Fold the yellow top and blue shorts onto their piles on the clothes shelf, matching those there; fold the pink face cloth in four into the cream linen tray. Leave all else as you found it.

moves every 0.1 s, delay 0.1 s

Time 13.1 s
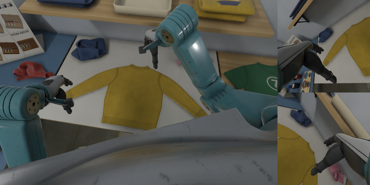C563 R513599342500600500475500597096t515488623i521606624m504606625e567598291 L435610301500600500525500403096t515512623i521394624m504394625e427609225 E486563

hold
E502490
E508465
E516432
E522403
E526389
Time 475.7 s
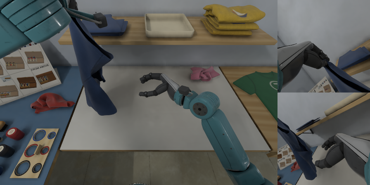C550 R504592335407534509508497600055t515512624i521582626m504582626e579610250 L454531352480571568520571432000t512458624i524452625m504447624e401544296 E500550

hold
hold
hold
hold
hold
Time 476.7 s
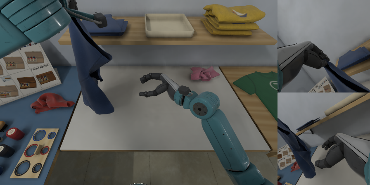C550 R504592335407534509508497600055t515512624i521582626m504582626e579610250 L454531352480571568520571432000t512458624i524452625m504447624e401544296 E500550

hold
hold
hold
hold
hold
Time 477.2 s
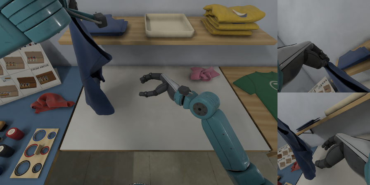C550 R504592335407534509508497600055t515512624i521582626m504582626e579610250 L454531352480571568520571432000t512458624i524452625m504447624e401544296 E500550

hold
hold
hold
hold
hold
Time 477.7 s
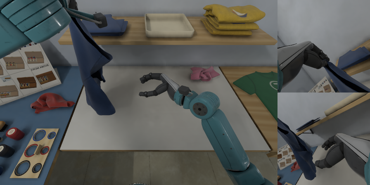C550 R504592335407534509508497600055t515512624i521582626m504582626e579610250 L454531352480571568520571432000t512458624i524452625m504447624e401544296 E500550

hold
hold
hold
hold
hold
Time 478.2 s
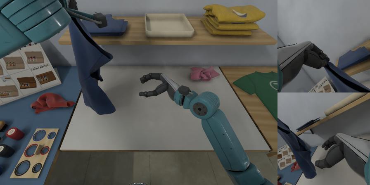C550 R504592335407534509508497600055t515512624i521582626m504582626e579610250 L454531352480571568520571432000t512458623i524452625m504447624e401544296 E500550

hold
hold
hold
hold
hold
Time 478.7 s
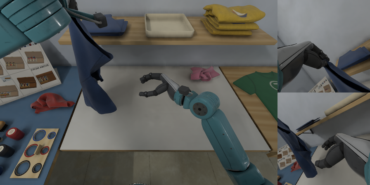C550 R504592335407534509508497600055t515512624i521582626m504582626e579610250 L454531352480571568520571432000t512458623i524452625m504447624e401544296 E500550

hold
hold
hold
hold
hold
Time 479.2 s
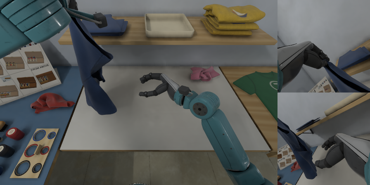C550 R504592335407534509508497600055t515512624i521582626m504582626e579610250 L454531352480571568520571432000t512458623i524452625m504447624e401544296 E500550

hold
hold
hold
hold
hold
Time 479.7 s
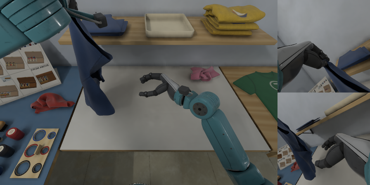C550 R504592335407534509508497600055t515512624i521582626m504582626e579610250 L454531352480571568520571432000t512458623i524452625m504447624e401544296 E500550

hold
hold
hold
hold
hold
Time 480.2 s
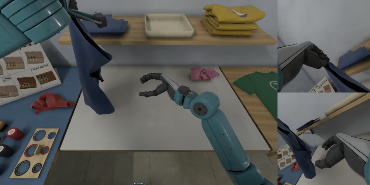C550 R504592335407534509508497600055t515512624i521582626m504582626e579610250 L454531352480571568520571432000t512458623i524452625m504447624e401544296 E500550

hold
hold
hold
hold
hold
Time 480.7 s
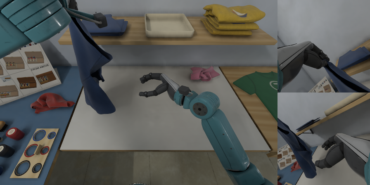C550 R504592335407534509508497600055t515512624i521582626m504582626e579610250 L454531352480571568520571432000t512458623i524452625m504447624e401544296 E500550

hold
hold
hold
hold
hold
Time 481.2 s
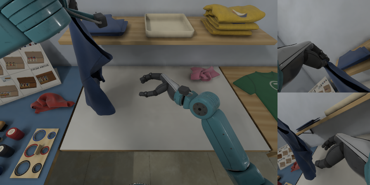C550 R504592335407534509508497600055t515512624i521582626m504582626e579610250 L454531352480571568520571432000t512458623i524452625m504447624e401544296 E500550

hold
hold
hold
hold
hold
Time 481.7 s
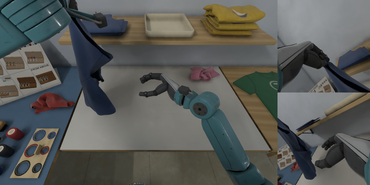C550 R504592335407534509508497600055t515512624i521582626m504582626e579610250 L454531352480571568520571432000t512458623i524452625m504447624e401544296 E500550

hold
hold
hold
hold
hold
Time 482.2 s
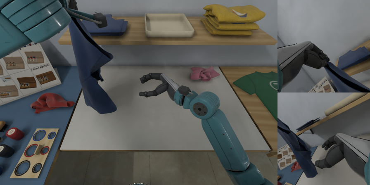C550 R504592335407534509508497600055t515512624i521582626m504582626e579610250 L454531352480571568520571432000t512458623i524452625m504447624e401544296 E500550

hold
hold
hold
hold
hold
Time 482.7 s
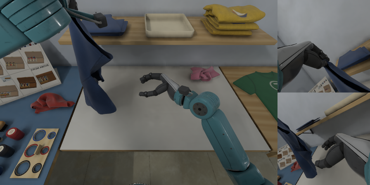C550 R504592335407534509508497600055t515512624i521582626m504582626e579610250 L454531352480571568520571432000t512458623i524452625m504447624e401544296 E500550

hold
hold
hold
hold
hold
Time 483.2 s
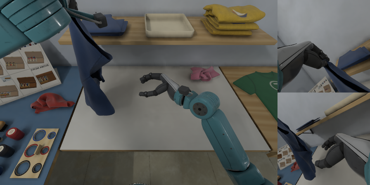C550 R504592335407534509508497600055t515512624i521582626m504582626e579610250 L454531352480571568520571432000t512458623i524452625m504447624e401544296 E500550

hold
R499501501 L501500500500501500500
R499501502501501500500 L502500500
R499502503 L503500500500502500500
R499503503501501500500 L503500500500503500500
R498503504502502500500 L503500499500503500500
R498503504502502500500 L503499499500503500500
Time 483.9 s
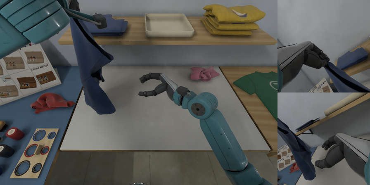C550 R504593336407534511510495599055t515512624i521582626m504582626e579610250 L455532352483571569517571432000t512458623i524452625m504447624e400544295 E500550

R498503504502502500500 L504499500500503500500
R498504505502502499500 L505499500500504500500
R497505506503503499500 L506500500500504500500
R497505507503503500500 L506500500500505500500
R497505507503503500500 L506500500500505500500
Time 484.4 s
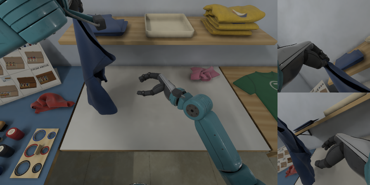C550 R502595339408535516514491599055t515512624i521582626m504582626e576611249 L458532352487571570513571431000t512458623i524452625m504447624e400545295 E500550

R497506508503503499500 L506500500500505500500
R497506509503504499500 L507500500500506500500
R497506509503504499500e496500501 L507500500500506500500e496498497
R497506509504504499500e499499502 L507500499500506500500
R497507510504504500500e497500502 L508499499500507500500
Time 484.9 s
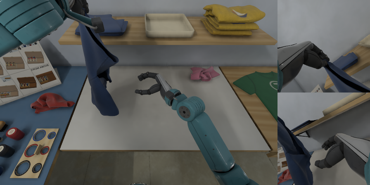C550 R501598344409535524520485597055t515512624i521582626m504582626e572612249 L461532352494571571506571430000t512458623i524452625m504447625e399545294 E500550

R496507510504504500500 L509500500500507500500
R496507509504504499500 L508500501500507500500
R496506508503504499500 L507499500500506499500
R497506507503503499500 L506499500500506499500
R497506507503503499500 L506500500500505500500
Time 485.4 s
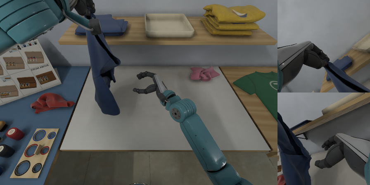C550 R499601349411534532526479594055t515512624i521582626m504582626e568612249 L466532352503571571498571429000t512458623i524452625m504447625e397546293 E500550

R497505507503503500500 L506500500500505500500
R498505507502503500500 L506500500500505500500
R498504506502503499500 L505500500500504500500
R498503505502502500500 L505500500500503500500
R498504505502502500500 L504500500500503500500
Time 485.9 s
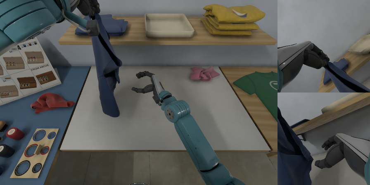C550 R498604353413533538530474592055t515512624i521582626m504582626e563613249 L469532352509571570492571430000t512458623i524452625m504447625e396547293 E500550

R499503505502502500500 L504500500500503500500
R499503504 L503499500500503500500
R499502503501501500500 L502499500
R499502502501501499500 L502500500500502500500
R499501501501501499500
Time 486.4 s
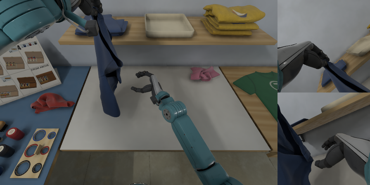C550 R497605355414532541532472590055t515512624i521582626m504582626e561613250 L471532352512571570489571430000t512458623i524452625m504447625e396547292 E500550

hold
R500500500
hold
hold
hold
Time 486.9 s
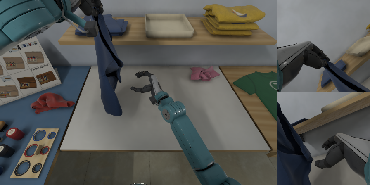C550 R497606355415532542533471590055t515512624i521582626m504582626e560613249 L471532352512571570488571430000t512458623i524452625m504447625e396547292 E500550

hold
hold
hold
hold
hold
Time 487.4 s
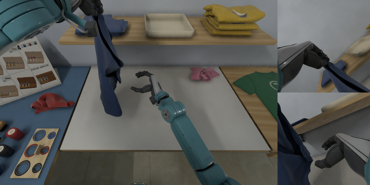C550 R497605355415532542533471590055t515512624i521582626m504582626e560613249 L471532352512571570488571430000t512458623i524452625m504447625e396547292 E500550

hold
hold
hold
hold
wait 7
Re505499503
